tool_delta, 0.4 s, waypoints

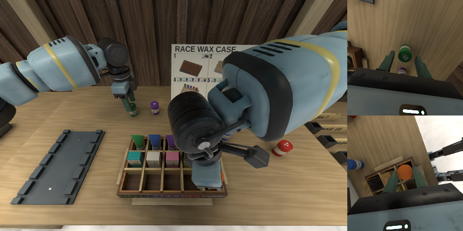R 105 336 106, 37 93 -7, -18 0 -98, 39. L -183 355 399, 0 100 0, 0 0 100, 54. Base. Head 0 47. Camera 423, 0 73 68, 100 0 0

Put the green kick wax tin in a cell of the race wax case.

R492500519500500500497 L500500512500500500482 B500500500
